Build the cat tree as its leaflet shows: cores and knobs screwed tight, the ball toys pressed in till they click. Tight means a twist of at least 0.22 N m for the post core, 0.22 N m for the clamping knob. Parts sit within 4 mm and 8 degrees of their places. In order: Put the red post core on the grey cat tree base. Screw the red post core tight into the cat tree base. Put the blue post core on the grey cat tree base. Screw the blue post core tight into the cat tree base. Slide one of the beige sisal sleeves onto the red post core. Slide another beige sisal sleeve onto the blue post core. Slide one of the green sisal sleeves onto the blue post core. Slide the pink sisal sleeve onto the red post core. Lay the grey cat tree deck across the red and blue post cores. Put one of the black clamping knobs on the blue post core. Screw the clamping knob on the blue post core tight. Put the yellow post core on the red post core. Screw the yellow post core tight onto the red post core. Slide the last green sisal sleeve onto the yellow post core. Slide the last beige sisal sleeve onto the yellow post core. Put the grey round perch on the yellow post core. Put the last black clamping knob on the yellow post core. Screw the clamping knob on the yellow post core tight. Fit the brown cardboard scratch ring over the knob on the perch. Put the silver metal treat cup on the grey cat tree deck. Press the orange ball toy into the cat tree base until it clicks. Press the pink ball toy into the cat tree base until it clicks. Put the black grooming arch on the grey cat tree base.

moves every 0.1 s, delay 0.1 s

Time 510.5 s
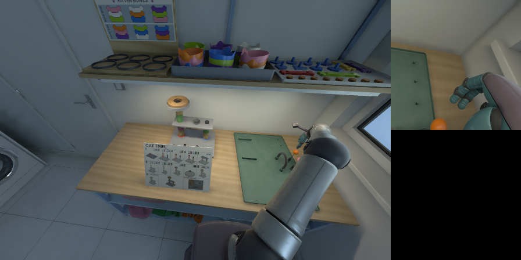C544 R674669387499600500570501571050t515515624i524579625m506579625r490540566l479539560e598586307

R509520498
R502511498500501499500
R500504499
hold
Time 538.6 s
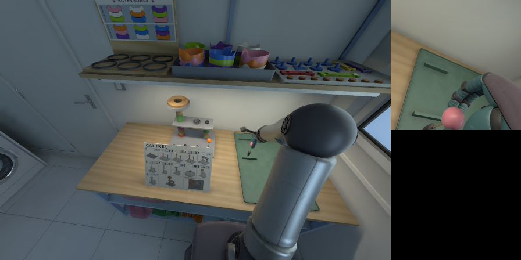C544 R581656379500600501542499591026t515527624i524568625m506568624r490543556l478542551e548543292

R417507516500493500500
R418507518500493500500
R419506520500493500500
R419506522500493500500
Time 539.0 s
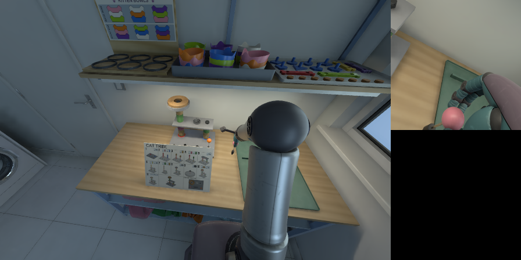C544 R556658384500600501535499594026t515527624i524568625m506568624r490543556l478542551e532545296

R420506524500494500500t502529489m499485495
R420506526501494500500
R421506527501494500500
R422506528501493500500
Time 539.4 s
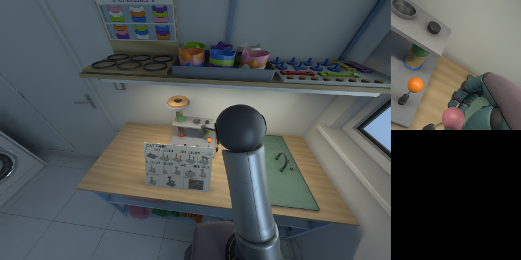C544 R531660392500600501529499596026t515527624i524568625m506568625r490543556l478542551e516551299

R422506529501493500500
R423506529501493501500
R423506529500493501500
R423506529500494501500
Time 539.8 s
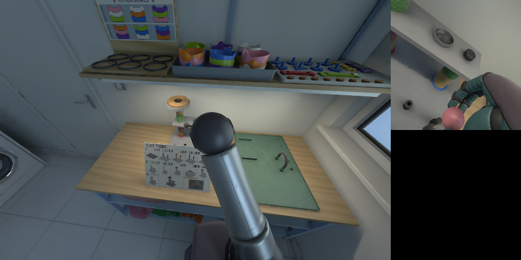C544 R507662401500600501522499598026t515527624i524568625m506568625r490543556l478542551e505559303

R422506529500494500500
R422506529501494500500
R422506529501493500500e476542520
R424507529501493501500
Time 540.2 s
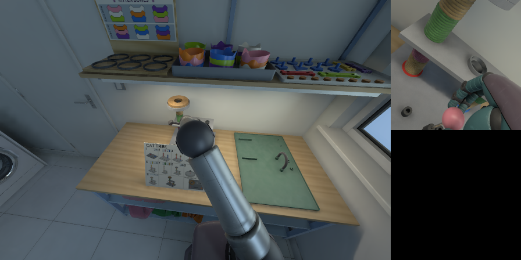C544 R483665411500600501515499599026t515527624i524568625m506568625r490543556l478542551e496570308

R431514526501494501500
R442522522501495501500
R460528514
R477528507
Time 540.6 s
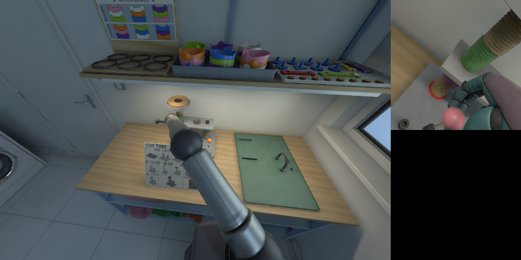C544 R463668419500600501509499600026t515527624i524568625m506568625r490543556l478542551e492581313

R491520502
hold
hold
hold
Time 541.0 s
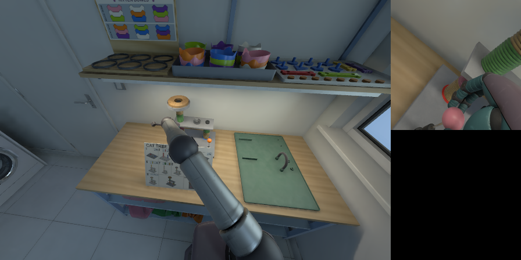C544 R457676421499600502508498600026t515527624i524568625m506568625r490543556l478542551e490590316

hold
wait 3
R502499499
R503499498
hold
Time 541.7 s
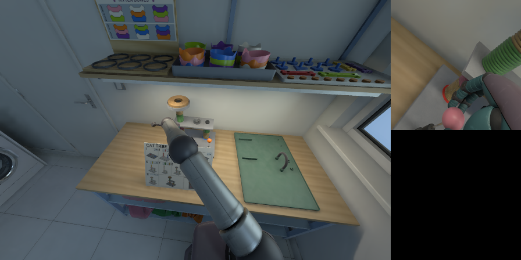C544 R458676421499600502508498600026t515527624i524568625m506568625r490543556l478542551e490590316

hold
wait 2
R498501498500500499500
R495503497500500498500
hold
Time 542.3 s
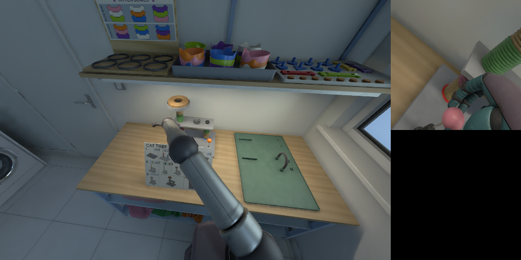C544 R458676421499600502508498600026t515527624i524568625m506568625r490543556l478542551e490589316

R497502497
hold
hold
hold
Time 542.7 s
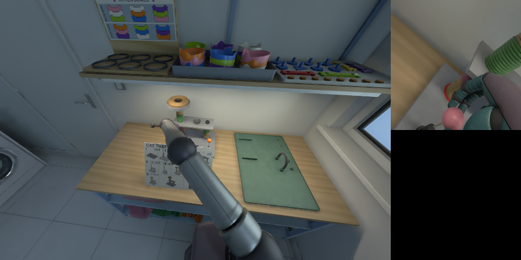C544 R456677420501600502508498600026t515527624i524568625m506568625r490543556l478542551e488591316

hold
R501499499501500500500
hold
R501500499
R500502499
R501505498
